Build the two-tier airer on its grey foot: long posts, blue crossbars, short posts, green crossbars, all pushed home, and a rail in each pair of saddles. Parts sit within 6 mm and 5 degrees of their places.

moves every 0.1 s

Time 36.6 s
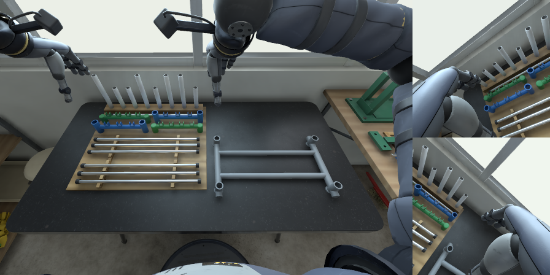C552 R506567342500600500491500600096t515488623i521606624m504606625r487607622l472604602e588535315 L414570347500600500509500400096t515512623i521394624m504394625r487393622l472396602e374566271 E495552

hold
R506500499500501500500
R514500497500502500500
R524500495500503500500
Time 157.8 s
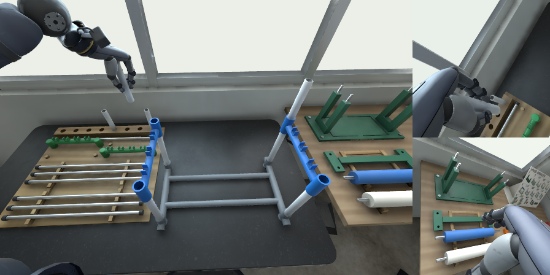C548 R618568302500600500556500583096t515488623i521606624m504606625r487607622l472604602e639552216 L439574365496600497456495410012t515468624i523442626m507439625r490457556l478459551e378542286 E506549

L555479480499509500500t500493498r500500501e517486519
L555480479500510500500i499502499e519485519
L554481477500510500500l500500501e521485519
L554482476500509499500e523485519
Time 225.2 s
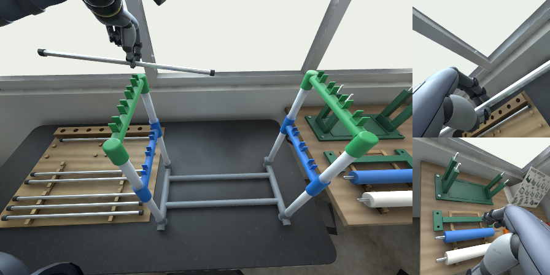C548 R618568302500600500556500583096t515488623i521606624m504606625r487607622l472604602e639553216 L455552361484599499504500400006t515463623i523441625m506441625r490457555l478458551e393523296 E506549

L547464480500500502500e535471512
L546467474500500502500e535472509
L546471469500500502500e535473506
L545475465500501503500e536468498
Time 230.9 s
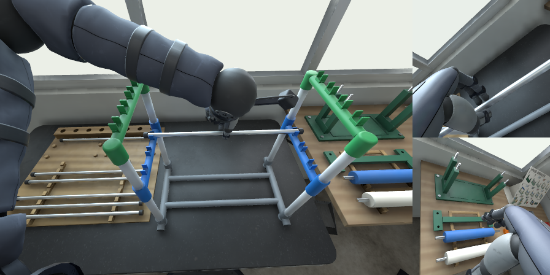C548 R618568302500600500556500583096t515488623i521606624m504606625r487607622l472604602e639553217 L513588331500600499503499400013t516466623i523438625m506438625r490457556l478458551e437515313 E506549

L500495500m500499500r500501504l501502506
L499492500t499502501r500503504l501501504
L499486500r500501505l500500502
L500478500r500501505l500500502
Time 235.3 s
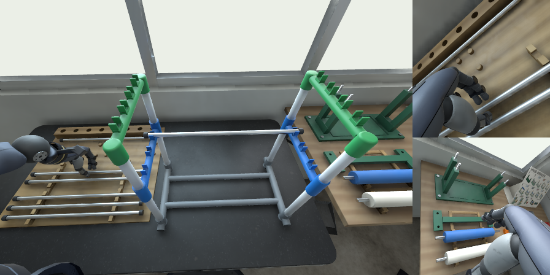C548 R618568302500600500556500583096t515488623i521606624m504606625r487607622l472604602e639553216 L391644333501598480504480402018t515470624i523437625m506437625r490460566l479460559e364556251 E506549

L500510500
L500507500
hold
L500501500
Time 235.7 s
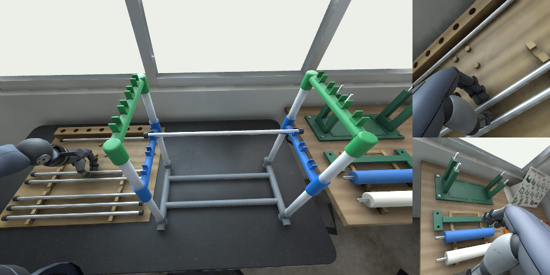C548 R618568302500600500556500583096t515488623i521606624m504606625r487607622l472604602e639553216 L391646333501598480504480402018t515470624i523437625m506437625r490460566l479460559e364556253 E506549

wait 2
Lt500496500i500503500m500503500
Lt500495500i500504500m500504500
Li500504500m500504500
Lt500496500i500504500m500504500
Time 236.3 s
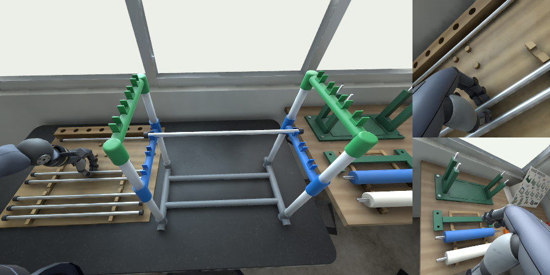C548 R618568302500600500556500583096t515488623i521606624m504606625r487607622l472604602e639553217 L391646333501598480504480402011t515466624i524440625m506440625r490460566l479460559e364556253 E506549

Lt500498500i500504500m500505500
Lt500499500i500501500m499500500
Lt501492498i499502499m500502499r500500499l500500499
Lt502484495i499505498m500505497r500500497l500500497
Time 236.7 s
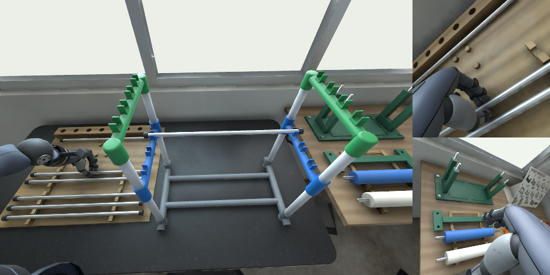C548 R618568302500600500556500583096t515488623i521606624m504606625r487607622l472604602e639553217 L391646333501598480504480402009t515466625i524441625m506441625r490460566l479460559e364556253 E506549

Lt502481493i499508497m500508496
L500497500r500500497
L500492500t501483494i498510497m499510496r500500497l501499498
L500485500l501499498
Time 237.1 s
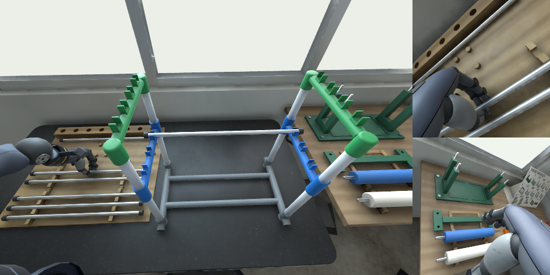C548 R618568302500600500556500583096t515488623i521606624m504606625r487607622l472604602e639553216 L391646333501598480504480402007t515463624i524441625m507441625r490460563l478460557e364556252 E506549

L500477500500500501500r500500497l501499498
L501467500501500501500r500499497l500500498
L501458500501500501500
L501448500501500502500r500499497l500500498
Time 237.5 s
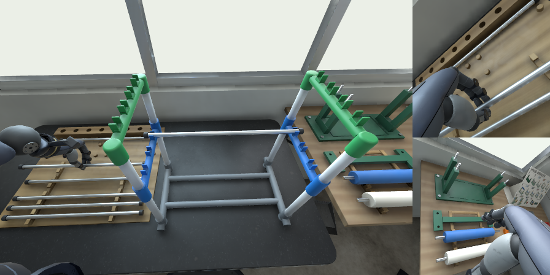C548 R618568302500600500556500583096t515488623i521606624m504606625r487607622l472604602e639553216 L391631333500598481504481402007t515464624i523442626m506442625r490460559l479459554e363556246 E506549

L501441500501500502500
L502438500501500502500
L503437500501501502500r500499499l500499498
L504437501501501502500
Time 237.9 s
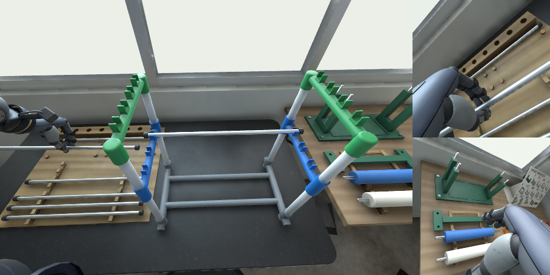C548 R618568302500600500556500583096t515488623i521606624m504606625r487607622l472604602e639553217 L391608333497599483505483402007t515464624i523442626m506442625r490459557l478459552e363556242 E506549

L505437501501500502500
L506437501501500502500r499499499
L506437501501500502500
L508437502501500502500
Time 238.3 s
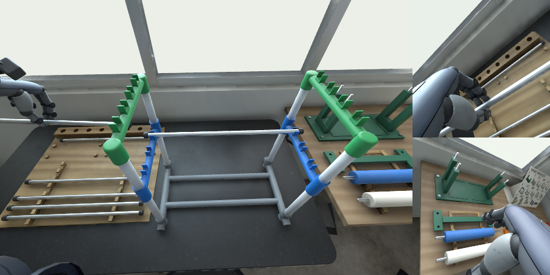C548 R618568302500600500556500583096t515488623i521606624m504606625r487607622l472604602e639553217 L394577333493599486505486401007t515464624i523442626m506442625r490458556l478458551e363553249 E506549

L510438502501500502500
L512439502501501502500e508478529
L514439502501501502500e509474529
L517439503502500502500e513469531
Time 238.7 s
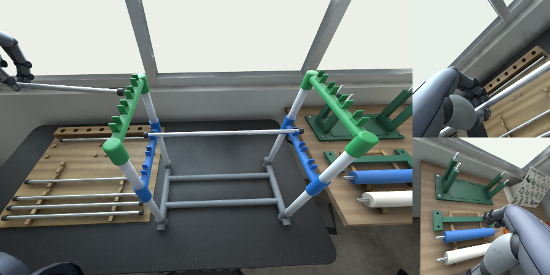C548 R618568302500600500556500583096t515488623i521606624m504606625r487607622l472604602e639553216 L398549334490599488504488401007t515464624i523442626m506442625r489458556l478458551e366544261 E506549

L523442504501500502500e516467531
L531446505501500502500e521462531
L539454506502500502500e523460525
L550471507502500503500e524462520
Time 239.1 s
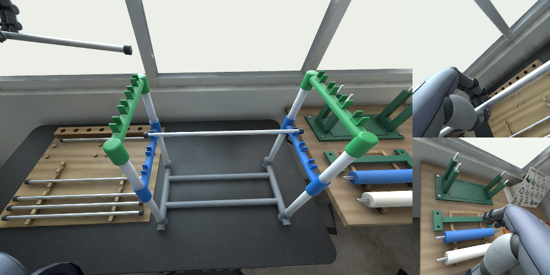C548 R618568302500600500556500583096t515488623i521606624m504606625r487607622l472604602e639553216 L411526336488599490505491401007t515464624i523442626m506442625r489458556l478458551e375527274 E506549

L558487507e525464516
L562496505501500502500e526465512
L563500501502500502500e528467512
L563502496502500502500e530468510
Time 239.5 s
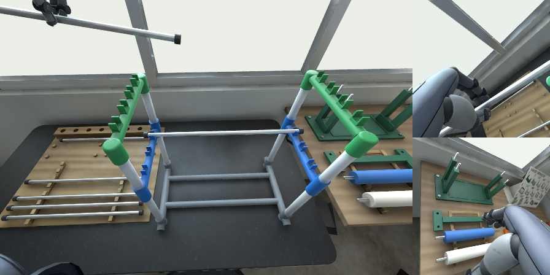C548 R618568302500600500556500583096t515488623i521606624m504606625r487607622l472604602e639553217 L438523338484598492505493400007t515464624i523442626m506442625r489458556l478458551e387512280 E506549

L562502491502500501500e532471511
L561501485502501501500e535474512
L560501481502501502500e537476511
L559502477e540473505
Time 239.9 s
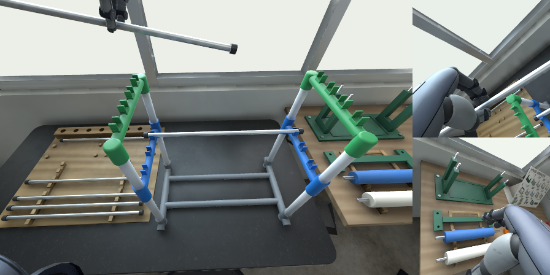C548 R618568302500600500556500583096t515488623i521606624m504606625r487607622l472604602e639553216 L465524333480598495505496400007t515464624i523442626m506442625r489458556l478458551e402500285 E506549

L557503474501500501500e542470497
L555508473502500502500e543474497
L551515474e542482501
L542523479501500501500
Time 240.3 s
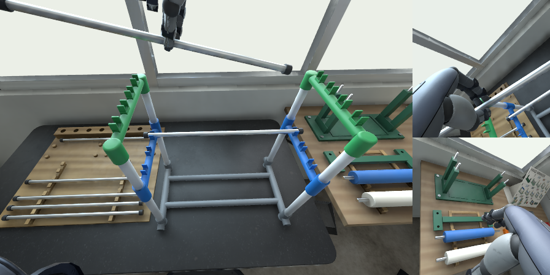C548 R618568302500600500556500583096t515488623i521606624m504606625r487607622l472604602e639553217 L489527322478597497505498400007t515464624i523442626m506442625r489458556l478458551e421489285 E506549

L531530485501500501500
L518532491501501501500
L508530495
L502524498500500500500
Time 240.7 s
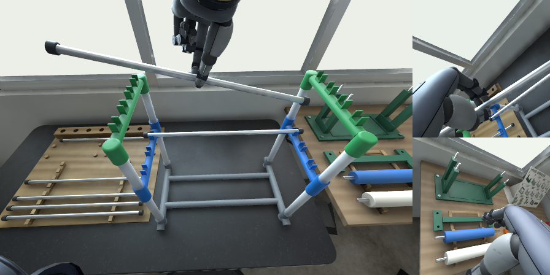C548 R618568302500600500556500583096t515488623i521606624m504606625r487607622l472604602e639553217 L498541317476597499504500400007t515464624i523442626m506442625r489458556l478458551e430488289 E506549

L500518500
L500510500
Le500498498
hold
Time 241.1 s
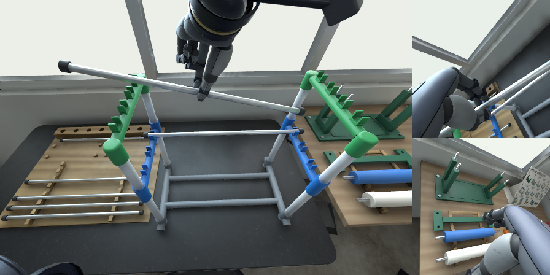C548 R618568302500600500556500583096t515488623i521606624m504606625r487607622l472604602e639553216 L499546317476597499504500400007t515464624i523442626m506442625r489458556l478458551e431489290 E506549

hold
L508502500
L517504501
L527506501499501499500
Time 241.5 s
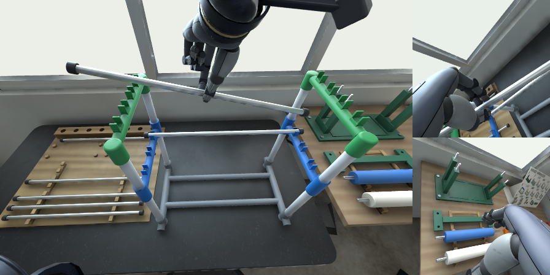C548 R618568302500600500556500583096t515488623i521606624m504606625r487607622l472604602e640553217 L501546317476597499504500400007t515464624i523442626m506442625r489458556l478458551e435489291 E506549

L533508501
L539510501
L543512501e544503503
L543518501501500497500e540506503
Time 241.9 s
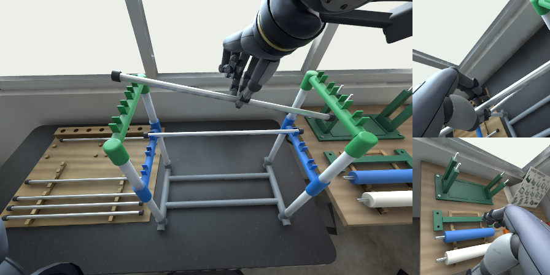C548 R618568302500600500556500583096t515488623i521606624m504606625r487607622l472604602e639553216 L516550317477597498504499400007t515464624i523442626m506442625r489458556l478458551e451490293 E506549

L536525501501500495500e530516512
L519535501501501490500e508523523
L501543501501500486500
L487543500500500486500
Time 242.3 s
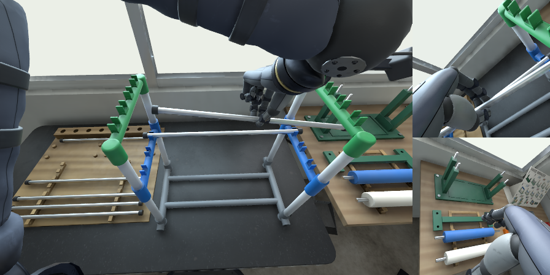C548 R618568302500600500556500583096t515488623i521606624m504606625r487607622l472604602e638553217 L529563318487599499503500400007t515464624i523442626m506442625r489458556l478458551e455498301 E506549

L479536499500500489500
L475523498500500493500
L473513498500500497500
L475509499
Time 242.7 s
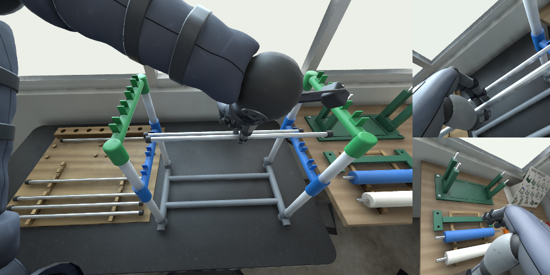C548 R618568302500600500556500583096t515488623i521606624m504606625r487607622l472604602e639553216 L519578317501600500503500400007t515464624i523442626m506442625r489458556l478458551e444503305 E506549

L481510499
L490511499e494501500
L496510500
L499506500
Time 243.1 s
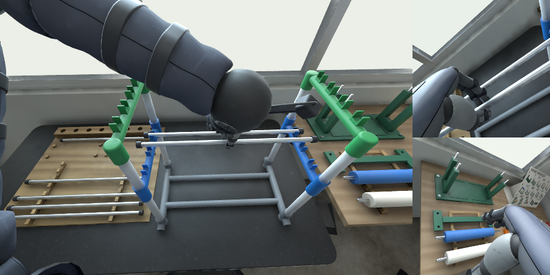C548 R618568302500600500556500583096t515488623i521606624m504606625r487607622l472604602e639553216 L514581317501600500503500400007t515464624i523442626m506442625r489458556l478458551e440503306 E506549

hold
hold
Lt501484494i499510496m499510495r500499500
hold
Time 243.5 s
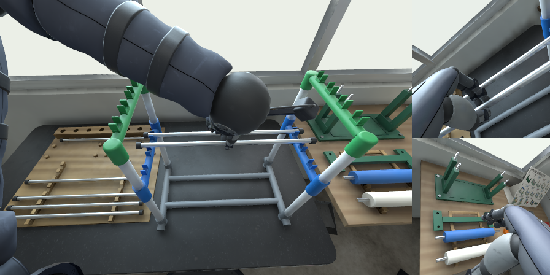C548 R618568302500600500556500583096t515488623i521606624m504606625r487607622l472604602e639553217 L514582317501600500503500400006t515464624i523442626m506442625r489458556l478458551e440504306 E506549

L501501500
L500504500
L500506500
L500508500
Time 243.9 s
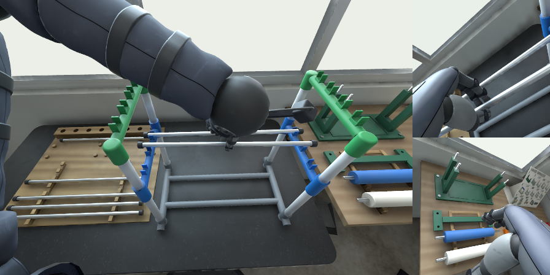C548 R618568302500600500556500583096t515488623i521606624m504606625r487607622l472604602e639553217 L514584317501600500503500400007t515464624i524443625m506442625r490457556l478458551e441504306 E506549

L500508500
L500508499
L500507500
L499505500
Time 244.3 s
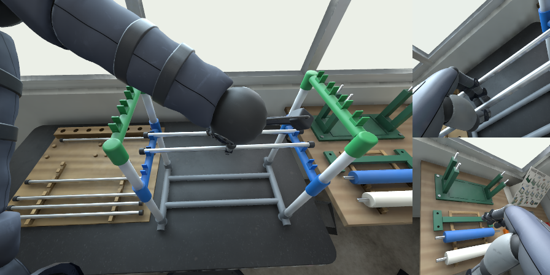C548 R618568302500600500556500583096t515488623i521606624m504606625r487607622l472604602e639553217 L514587317501600500503500400006t515464624i524443625m506443625r490457556l478458551e442506308 E506549

hold
L500501499
hold
hold
Lt501487496i498507498m500507497
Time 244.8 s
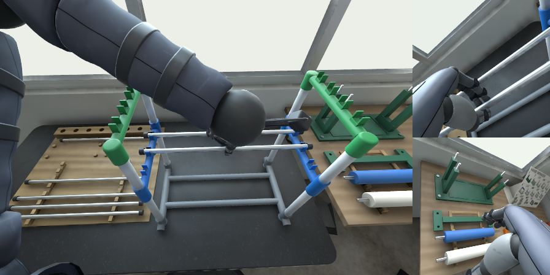C548 R618568302500600500556500583096t515488623i521606624m504606625r487607622l472604602e639553216 L514588317501600500504500400006t515464624i524443625m506443625r490457556l478458551e442506308 E506549

Lt500496499i499502499m500502499
L500499500t500501500i500499500m500499500
Lt500502500i501498500m500498500
Lt500503500i501497500m500497500
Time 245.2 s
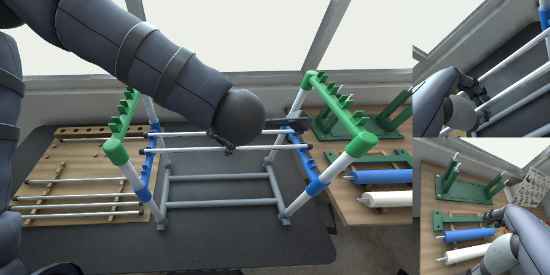C548 R618568302500600500556500583096t515488623i521606624m504606625r487607622l472604602e639553216 L514588317501600500503499400010t515466625i524441625m506441625r490457556l478458551e442506308 E506549

Lt500503500i500497500m500497500
Lt500503500i500497500
Lm500498500r500500503l500501501
Li500499500r500501504l501502505
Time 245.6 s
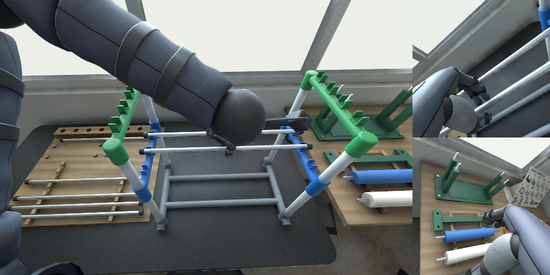C548 R618568302500600500556500583096t515488623i521606624m504606625r487607622l472604602e639553217 L514588317501600500503500400017t515469624i524437625m506438625r490457556l478458551e442506308 E506549

Lr500502507l500502504
Ll501501506
L499499500r500500503
L499498500r500500502l501500504
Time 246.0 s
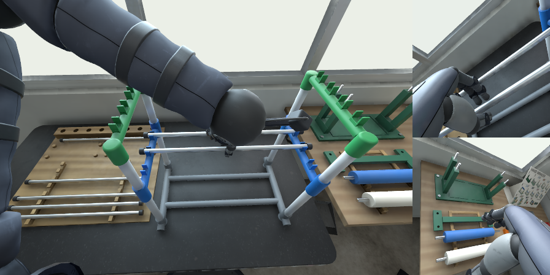C548 R618568302500600500556500583096t515488623i521606624m504606625r487607622l472604602e639553217 L514588317501600500503500400017t515469624i524437625m506437625r490459563l478461556e442506308 E506549

L500495499r500500502l500500502
L500492499
L500487500l500500501
L500480500r500501501
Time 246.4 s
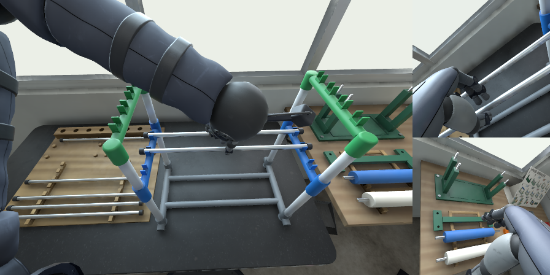C548 R618568302500600500556500583096t515488623i521606624m504606625r487607622l472604602e639553217 L514585317501600500503499400017t515469624i524437625m506437625r490459565l478461559e441505307 E506549

L500473500
L500468500e491486488
L500469500e491486488
L500472500
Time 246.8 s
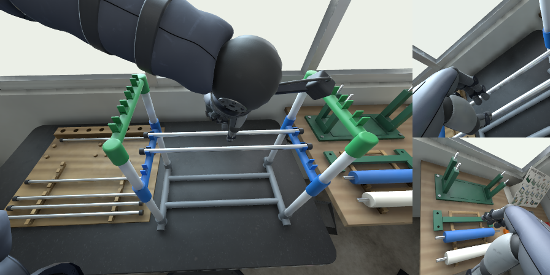C548 R618568302500600500556500583096t515488623i521606624m504606625r487607622l472604602e639553217 L514572317501600500503500400017t515469624i524437625m506437625r490460566l478461560e437500302 E506549

L500478500
L500484500
L500492500
hold
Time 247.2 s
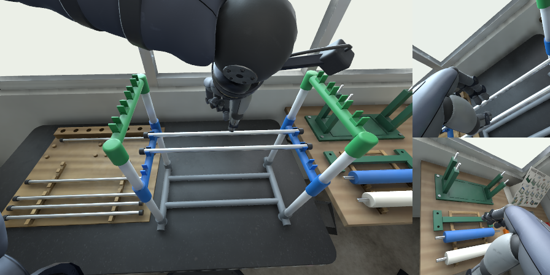C548 R618568302500600500556500583096t515488623i521606624m504606625r487607622l472604602e639553217 L514564317501600500503500400017t515469624i524437625m506437625r490460566l478461560e436498300 E506549

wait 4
L499501500
hold
hold
hold
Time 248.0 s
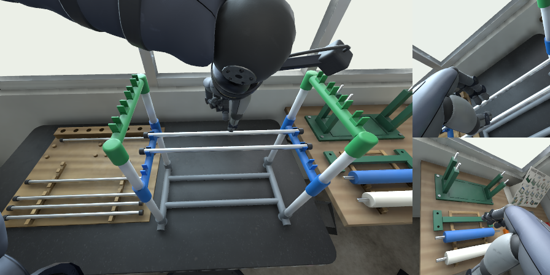C548 R618568302500600500556500583096t515488623i521606624m504606625r487607622l472604602e639553217 L514565317501600500503500400017t515469624i524437625m506437625r490460566l478461560e436498300 E506549

B496500500
B485500500
B470500500
B456500500
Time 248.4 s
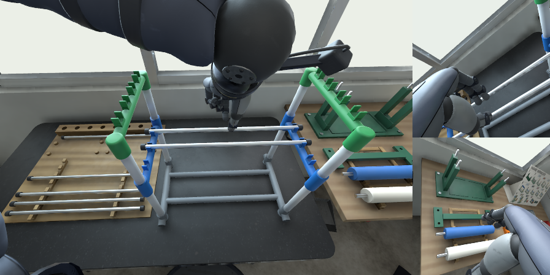C549 R618568302500600499556501583096t515488623i521606624m504606625r487607622l472604602e639552215 L514565317501600499503499400017t515469624i524437625m506437625r490460566l478461560e435498298 E506549

B448500500
B446500500
B450500500
B459500500
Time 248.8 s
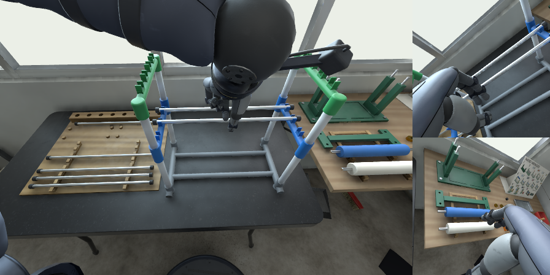C548 R618568302500600500556500583096t515488623i521606624m504606625r487607622l472604602e639553217 L514564317501600500503500400017t515469624i524437625m506437625r490460566l478461560e436498301 E506549

B472500500
B487500500
hold
hold
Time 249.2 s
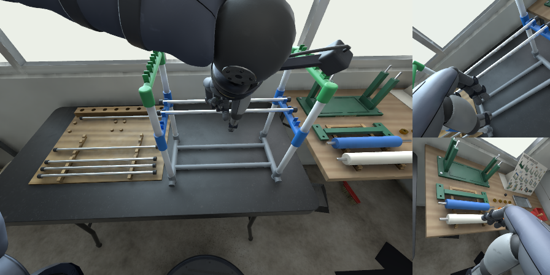C548 R618568302500600500556500583096t515488623i521606624m504606625r487607622l472604602e639553218 L514564317501600500503500400017t515469624i524437625m506437625r490460566l478461560e436498302 E506549

hold
hold
hold
L499490499
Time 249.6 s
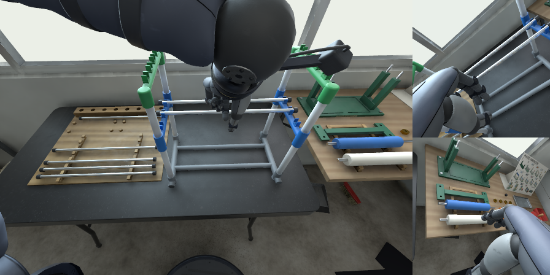C548 R618568302500600500556500583096t515488623i521606624m504606625r487607622l472604602e639553217 L514565317501600500503500400017t515469624i524437625m506437625r490460566l478461560e436498301 E506549

L499479501
L496468501
L491460500
L481454500
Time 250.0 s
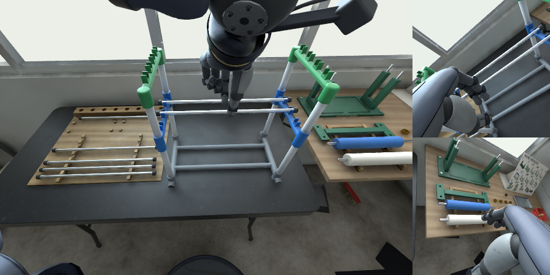C548 R618568302500600500556501583096t515488623i521606624m504606625r487607622l472604602e639553216 L512554317501600500503500400017t515469624i524437625m506437625r490460566l478461560e431495297 E506549

L470453502e469493482
L457463504e458499482
L446476505e450509484
L441491505e446518485
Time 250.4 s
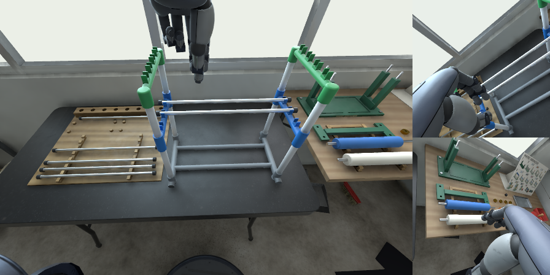C548 R618568302500600500556500583096t515488623i521606624m504606625r487607622l472604602e639553217 L494536319501600500503500400017t515469624i524437625m506437625r490460566l478461560e413495289 E506549

L439501505e446524484
L440509507e448530484
L442514509e451535483
L443519512e456538481
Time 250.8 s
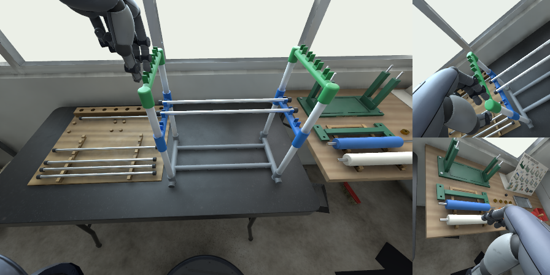C548 R618568302500600500556500583096t515488623i521606624m504606625r487607622l472604602e639553216 L471538321502600500503500400017t515469624i524437625m506437625r490460566l478461560e390508282 E506549

L444522514500499501500
L447524516
L449527519
L451529521
